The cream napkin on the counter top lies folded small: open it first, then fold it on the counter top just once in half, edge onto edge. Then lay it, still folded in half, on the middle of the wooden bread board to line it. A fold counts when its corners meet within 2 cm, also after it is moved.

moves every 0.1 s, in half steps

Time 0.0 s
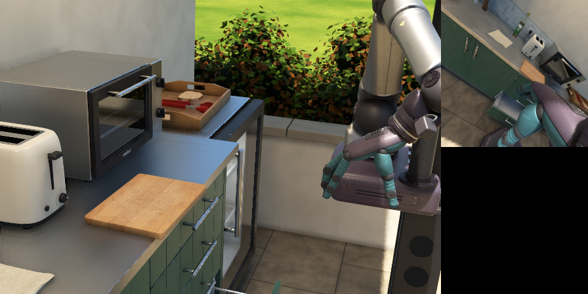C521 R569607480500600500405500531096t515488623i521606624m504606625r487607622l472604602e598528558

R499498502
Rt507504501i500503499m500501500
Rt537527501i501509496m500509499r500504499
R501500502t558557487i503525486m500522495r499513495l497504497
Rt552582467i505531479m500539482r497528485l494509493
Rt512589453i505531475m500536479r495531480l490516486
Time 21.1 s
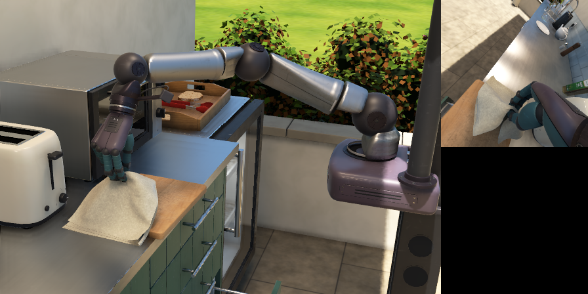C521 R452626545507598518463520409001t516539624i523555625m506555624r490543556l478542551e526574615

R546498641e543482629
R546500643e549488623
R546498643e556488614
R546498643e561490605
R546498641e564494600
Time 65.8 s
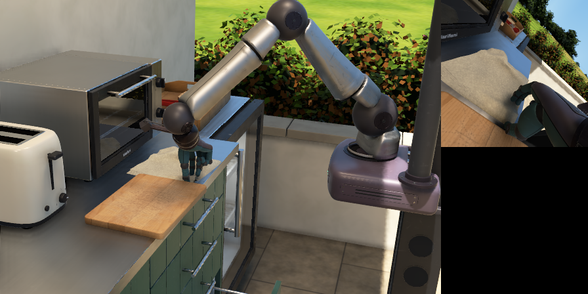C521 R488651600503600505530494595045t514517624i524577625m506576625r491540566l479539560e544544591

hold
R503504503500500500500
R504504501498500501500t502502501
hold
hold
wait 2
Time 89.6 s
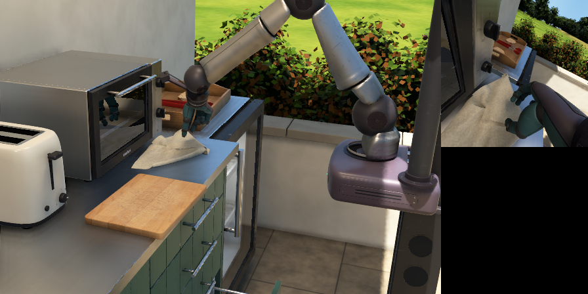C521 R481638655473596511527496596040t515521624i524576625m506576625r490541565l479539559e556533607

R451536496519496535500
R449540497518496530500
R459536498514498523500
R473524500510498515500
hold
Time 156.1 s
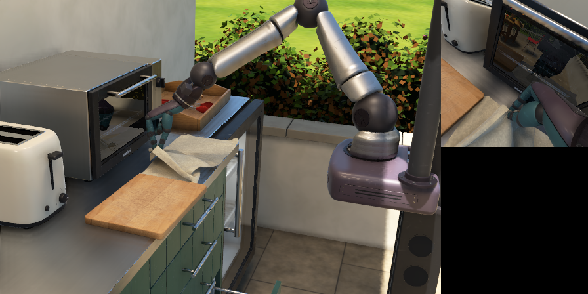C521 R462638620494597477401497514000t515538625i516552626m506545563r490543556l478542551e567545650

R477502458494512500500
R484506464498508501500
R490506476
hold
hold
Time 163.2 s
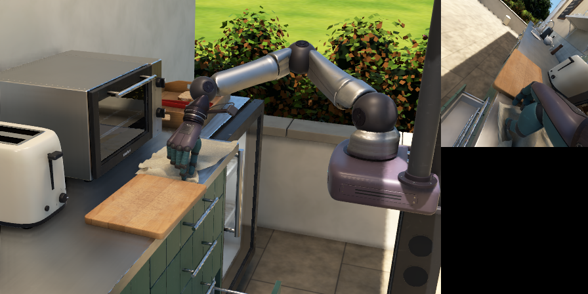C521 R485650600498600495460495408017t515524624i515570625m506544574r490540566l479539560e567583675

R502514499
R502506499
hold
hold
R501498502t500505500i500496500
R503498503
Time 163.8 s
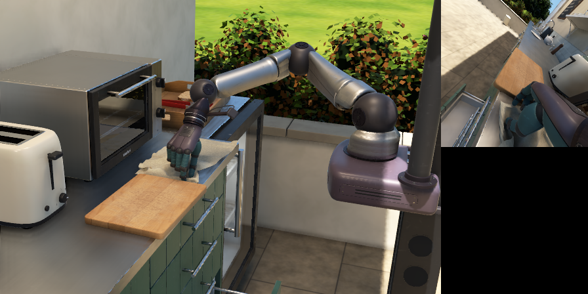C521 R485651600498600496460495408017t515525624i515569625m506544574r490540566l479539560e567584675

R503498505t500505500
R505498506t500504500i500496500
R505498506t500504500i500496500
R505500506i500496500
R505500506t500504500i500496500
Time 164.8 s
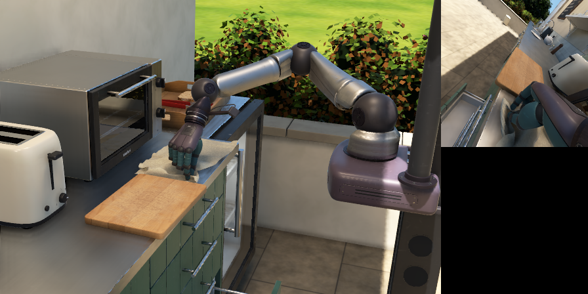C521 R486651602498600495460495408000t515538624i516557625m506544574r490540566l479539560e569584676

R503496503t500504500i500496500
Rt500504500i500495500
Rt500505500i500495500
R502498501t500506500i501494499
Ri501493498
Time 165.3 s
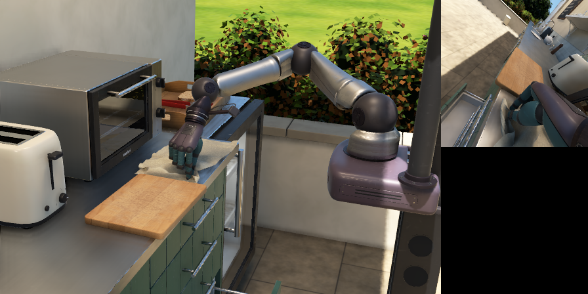C521 R487651603498600495460495408000t515540626i516555626m506544574r490540566l479539560e569584676

R502498501i501495499
Rt501509497i502489497m500500499r500500499l500500499
Rt501515495i503484494m500500497r500500497l501500497
Rt501516495i503484494
Rm500500497r500500497
R504492499m500500497r500500497l501500498
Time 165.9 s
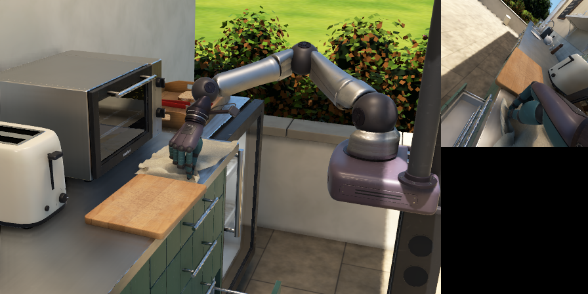C521 R487650603498600496460495408000t516541626i518554627m506544571r490540563l479539557e569584676

R507482496m500500497l500500498
R512472493m500500497r500500497l500500498
R518466489500498500500m500500497r500500497l500500498
R525468486500494500500m500500497l500501498
R530472482500490500500m500500497r500501497l500501498
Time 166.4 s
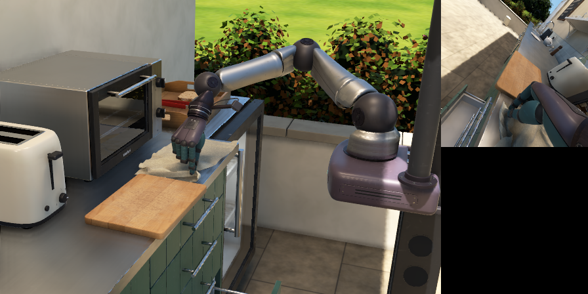C521 R489646601498600496461495408000t516542626i519555627m506544566r490540559l479540554e571581676

R537482480500488500500m500500497l500501498
R540492476500490500500e511500505
R540502476m500501498r499501499l500501499
R538512476l500501499
R533520479r500502499
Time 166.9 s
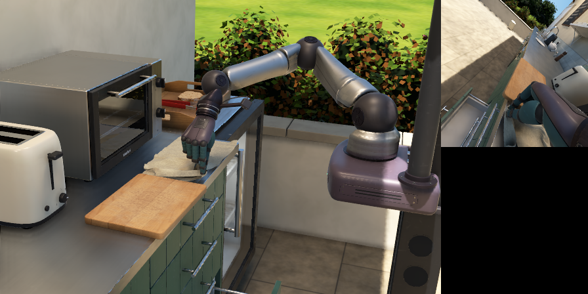C521 R495644597498600495466495406000t516542626i519555627m506544563r490541557l478541551e574580677

R530524482
R523522486r500502499
hold
hold
hold
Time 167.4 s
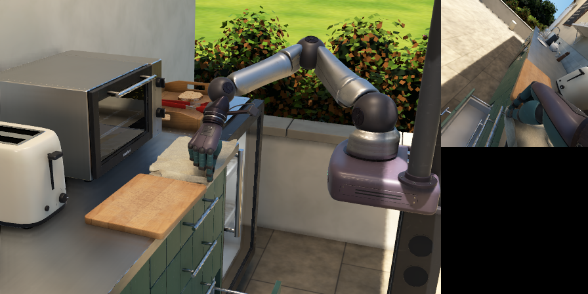C521 R500648594499600495466495406000t516542626i519555627m506545563r490543556l478542551e574580677

R502500499
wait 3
Rt500512496i500486495m500500501r500500501l500500501
R502496501t499502498i498495498m500499505r500498504l501499503
Rt499491499i497506499m500499509r500498507l501498507
R502494501t500488499i498513500m500501508r500498508l500498505
R500488500t500487499i498512499m500500506l500499503
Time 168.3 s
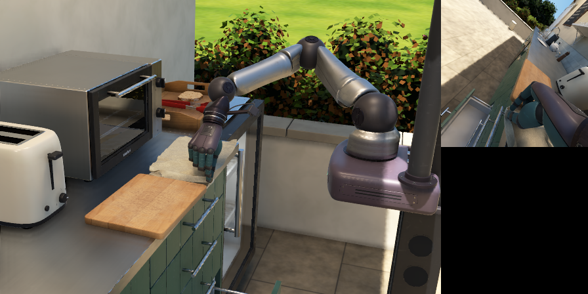C521 R500648594499600495466495406001t515535625i516558626m506544571r490541562l479540556e574580677

R499480502t500493499i499507499m500500502r500499503l500500502
R494472505500506500500m500500501r500500502
R490466507500514500500m500499501
R483462509502528501500r500500501l501500501
R478460512502538499500i500500501
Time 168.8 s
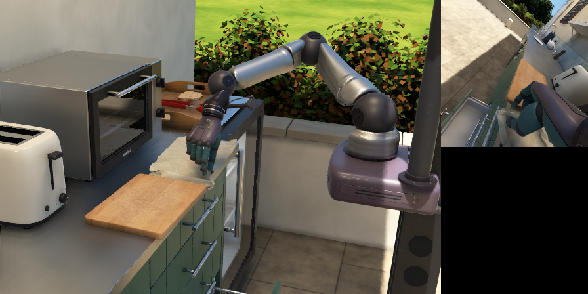C521 R498643595498600496460495408011t515529624i515565625m507544574r490541566l478539558e576575676

R473462515502544499500e516430475
R470468516502546499500l500500501e513430470
R466476515502548501500e508430465
R466486515502548501500
R466494515500548500500
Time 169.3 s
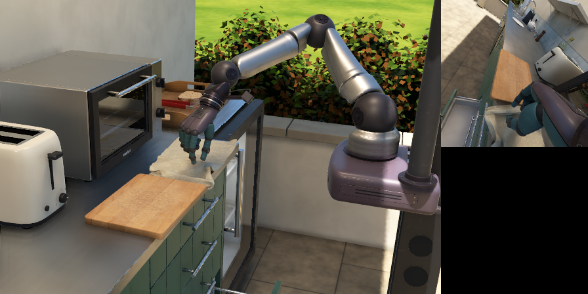C521 R492637599498600498433497426011t515529624i515565626m507543574r490540566l479539560e578561670

R466496515500548500500
R464498516500548500500
R464498515500548500500
R464498516502548501500
R464498516502548501500
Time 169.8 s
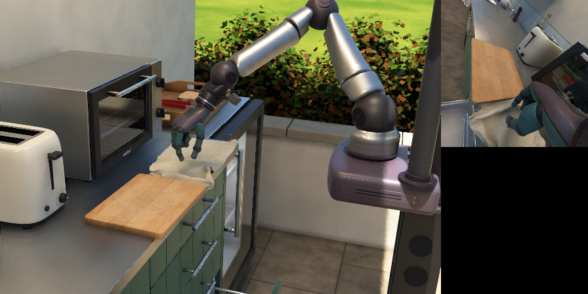C521 R484637602499600498412498452011t515529624i515565626m507543574r490540566l479539560e576545657

R464496516502548501500
R464496516500548500500
R464496516500548500500
R464496516500548500500
R464496516502548501500e471468406
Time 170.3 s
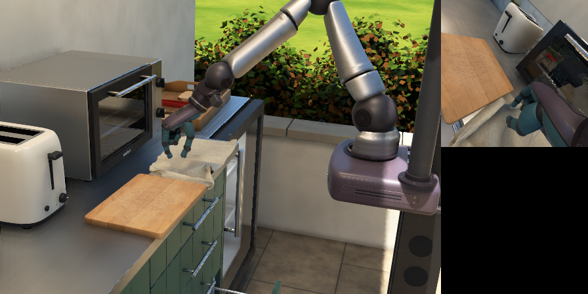C521 R477637605499600499402499480011t515529624i515565626m507543574r490540566l479539560e571533637

R466496515502544501500e472478417
R476496512502532501500e480488442
Re489494466
R497498503500508500500
hold
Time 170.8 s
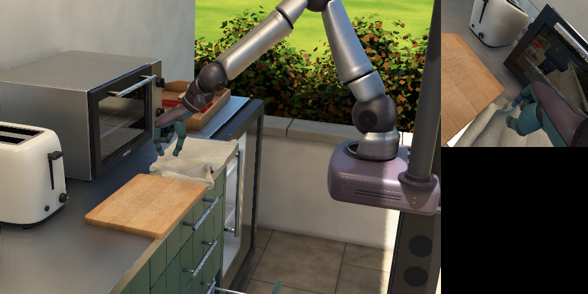C521 R472637607499600500400499504011t515529624i515565626m507543574r490540566l479539560e568530626

hold
hold
R498512493496510501500t500492501i500508500
R492526483492522500500
R487538473489532501500
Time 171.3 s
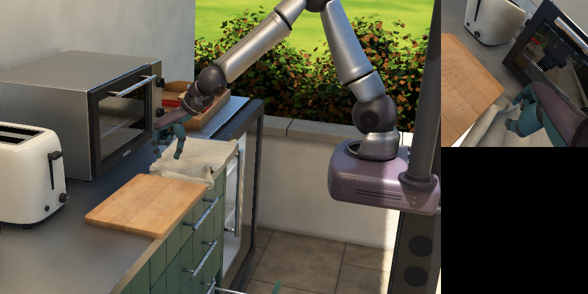C521 R471639606499600497401499512020t515522625i515572626m507543574r490540566l479539560e566530623

R485540473489536501500t500497500
R488540478492530500500
R492538483494522500500
R497538491
R500534494
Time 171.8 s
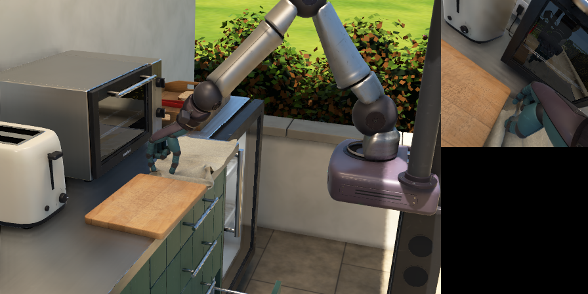C521 R468647602498600492404500528022t515521625i515573626m507543574r490540566l479539560e558532611

R502530499
R502522499
R504514501
hold
hold
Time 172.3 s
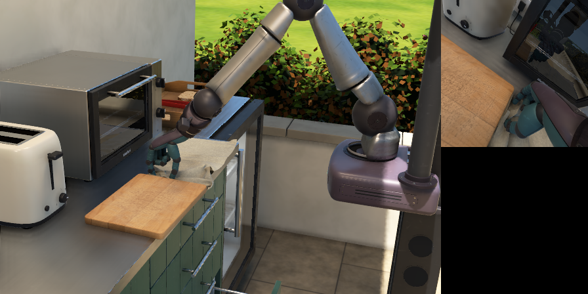C521 R468651601498600492404500528022t515521625i515573626m507543574r490540566l479539560e555534606

hold
hold
R504500501t500488500i500511500
R506500500t500486499i500513499
R509500498t500486499i500514499
R509498498t500496500i500509499
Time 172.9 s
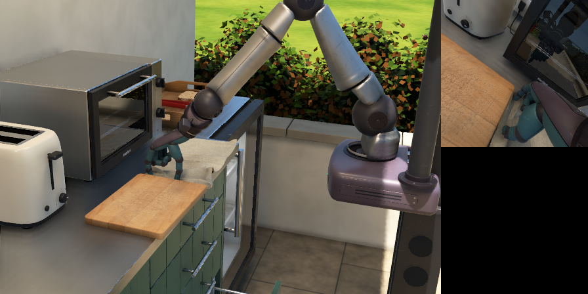C521 R469652601498600492404500528042t515507624i515586625m507543574r490540566l479539560e555534605

R511498499t500501500
R511498499t500504500i499500500
R511498499499500502500t500509500i500490501m500500499r500500499l500500499
R509498498t501515499i501482500m500500497r500500497l500500497
Rt501518499i502480499l501500497
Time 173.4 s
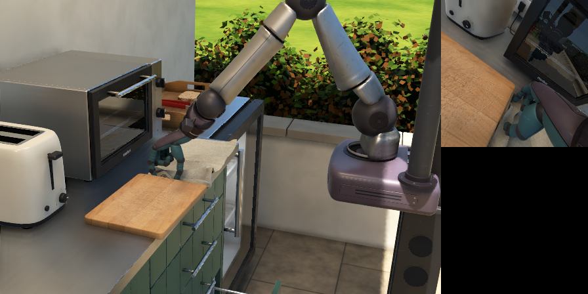C521 R471651600497600492404500528026t515519624i515576625m507543572r490540564l478539558e556533603

Rt501513498m500500497r500500497
Rt500507499i500493499m500500497r500500497l501501498
Rt500502500m500500497l501500498
Rt499499501i499500500m500500497r500500497l500500498
Rr500501498l500500498
Rt500499501i500501501m500501499l500501499
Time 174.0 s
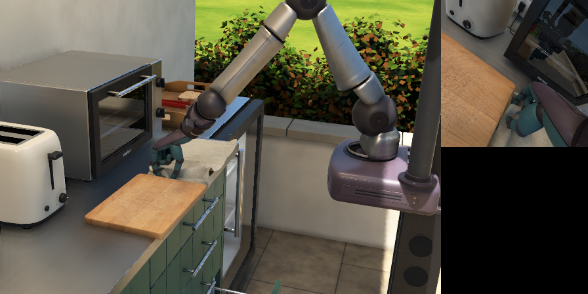C521 R471651600497600492404500528013t515527624i516567625m507544567r490541560l479540554e557533602

Rm500501501r500501500
Rt498485501l500500501
Rt497479500
hold
hold
hold
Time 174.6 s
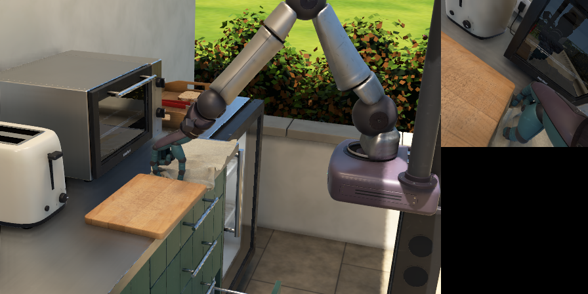C521 R471651600497600492404500528033t512507624i516567625m507544568r490541560l479540555e557533603

hold
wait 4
R504500501
hold
R504502501
hold
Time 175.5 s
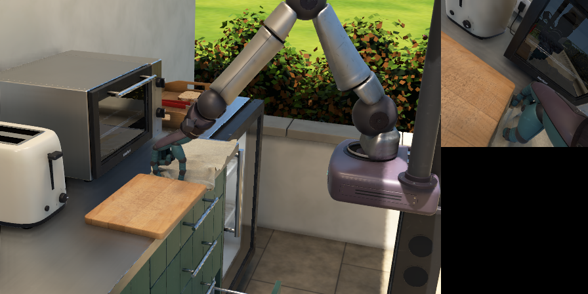C521 R471652600497600492404500528035t512506624i516567625m507544568r490541560l479540555e557533602

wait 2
Rt499496500
Rt498493501
Rt498492501
Rt498491500
Rt498488498
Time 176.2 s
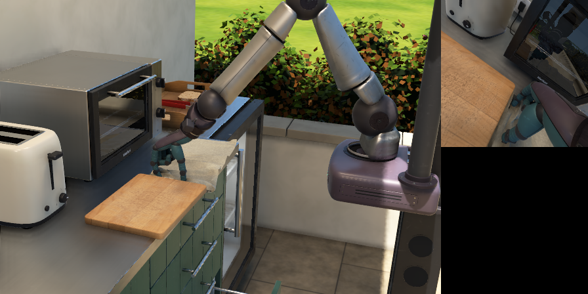C521 R471652600497600492404500528042t510499625i516567625m507544568r490541560l479540555e556533602

Rt498487497
hold
hold
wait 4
R501500502
R499500504
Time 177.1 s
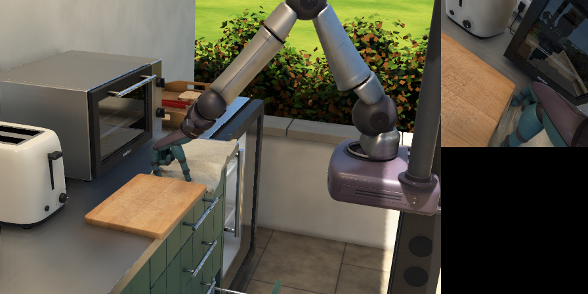C521 R471652600497600492404499528054t509486622i516566625m507544568r490541560l479540555e556533602

R493500508
R488500513
R482500518
R480500517
R480500519
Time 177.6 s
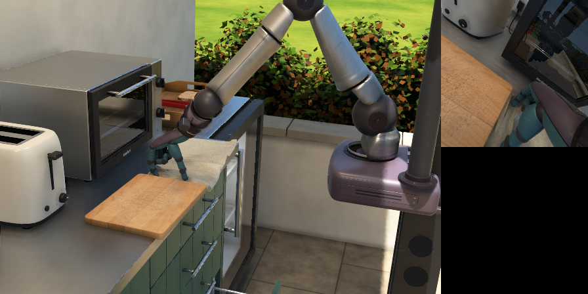C521 R468652603497600492404500528054t509486622i516566625m507544568r490541560l479540555e555534606

R478500517
R479500515
R477500514
R477500514
R480500513
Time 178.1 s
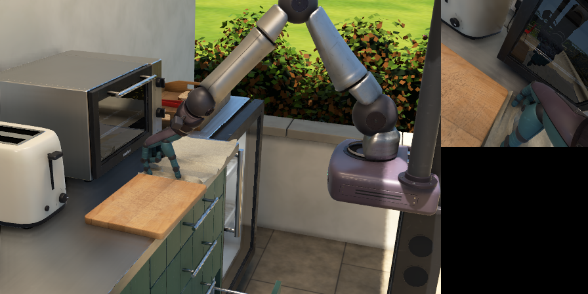C521 R464652605497600492404500528054t509486622i516566625m507544568r490541560l479540555e553537611

R486500511
hold
hold
hold
R501492502
R502482501
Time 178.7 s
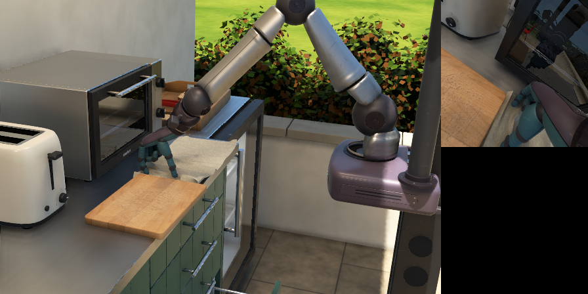C521 R461652607497600492404500528054t509486622i516566625m507544568r490541560l479540555e552538613

R508464502
R515448500500494500500
R520452502502482501500
R520466502502466501500
R520482504502456501500
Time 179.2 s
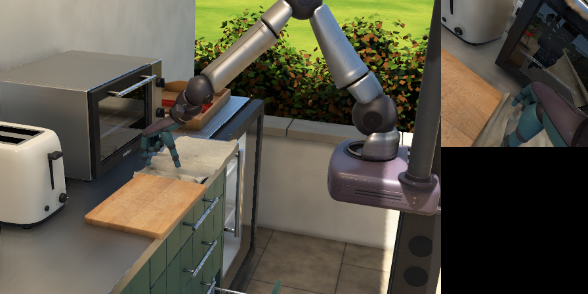C521 R463645607498600493403500524054t509486622i516567625m507544568r490541560l479540555e558535620

R517488505502450501500
R517490507501450502500e523542626
R517492505501448502500
R515490505501448502500
R515490505501448502500
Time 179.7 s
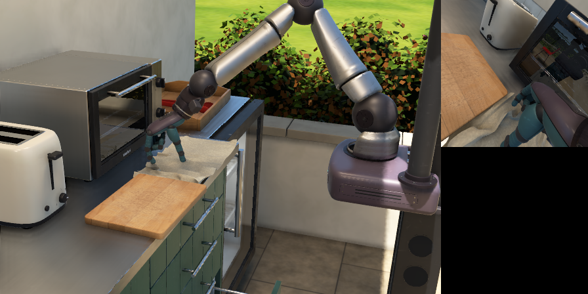C521 R467643608500600494401499486054t509486622i516567625m507544568r490541560l479540555e563543644

R515490505501450502500
R517490505501450502500
R517490505502448501500
R517490505504448501500
R518492503504448501500
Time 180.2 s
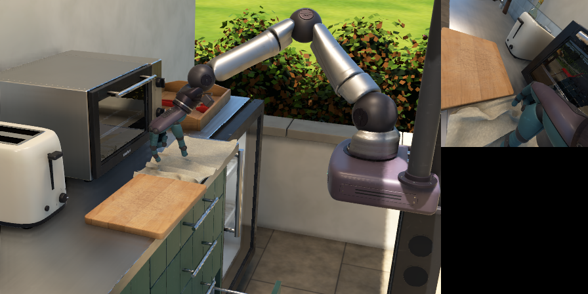C521 R470641609501600496412499452054t509486622i516567625m507544568r490541560l479540555e566559663

R518492503503448503500
R518492503502448501500
R518492503502450501500e494574534
R518492503502450501500e487566523
R518492503502450501500e487558517
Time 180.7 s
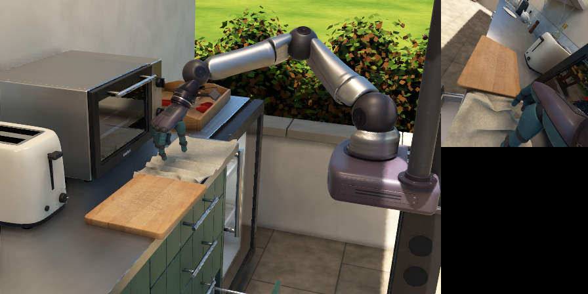C521 R473639609501600498434499424054t509486622i516567625m507544568r490541560l479540555e566573671

R518492503502448501500e483550509
R516494503502450501500
R512494501502464501500
hold
hold
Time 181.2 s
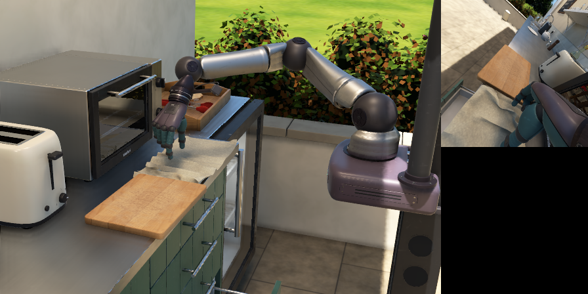C521 R475638610500600500459500409054t509486622i516567625m507544568r490541560l479540555e564580672

hold
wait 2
Rt501500500i500506501m500499503
Rt503501500i500516502m499499520r499500501
Rt505501501i502526502m498523548r500500502l500500502
Rt505501501i505531498m499555552r500498503l501499503
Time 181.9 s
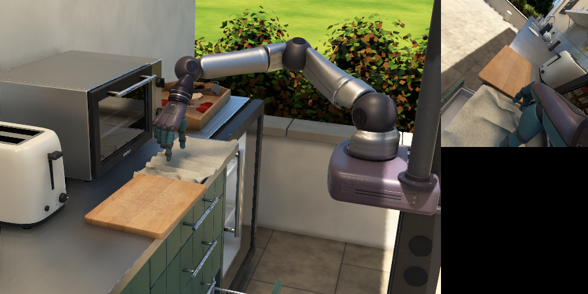C521 R475638610501600500460500408058t511487622i516577627m506542580r490541561l479540555e563580672

Rt504501501i507522498m500555536r500498504
Ri506513497m502538511r500499503l501499503
Rm501518500l500500502
Rm501510499r500501501
Rr500501501
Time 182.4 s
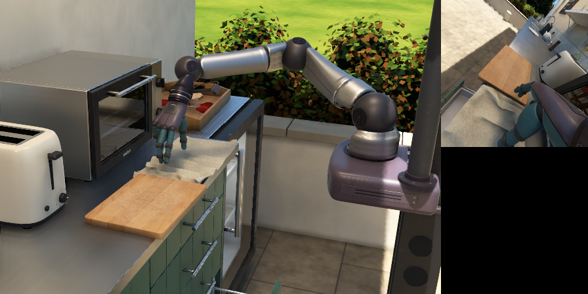C521 R475638610501600500460500408096t515488623i523605624m506604625r490540565l479539559e564580672

hold
hold
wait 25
Rt501507502i498497501m498490501
Ri498487503m497487501
Rt501506501m497487501
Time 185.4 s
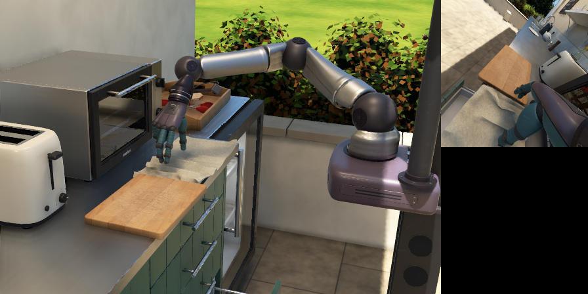C521 R475638610501600500460500408088t516493625i522598626m504596626r490540566l479539559e564580672

Ri499487503m499487500
Ri500490501m500487499
Rm500488499
Ri500497500m500490500
Ri500496500m500492500
